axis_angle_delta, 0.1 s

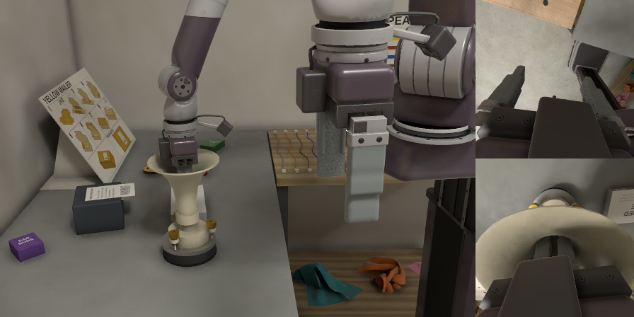R 449 -55 966, 0 1 -100, 12 -99 -1, 14. L 277 461 1195, -1 0 -100, 0 -100 0, 94. Base. Camera 416 905 1399, -7 -93 -36, -100 9 -3

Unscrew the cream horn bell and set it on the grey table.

right position: 0.0 0.0 -0.1; rotation: -0.01 -0.04 1.00 28.5; gripper: 3.0
left position: 0.0 0.0 0.0
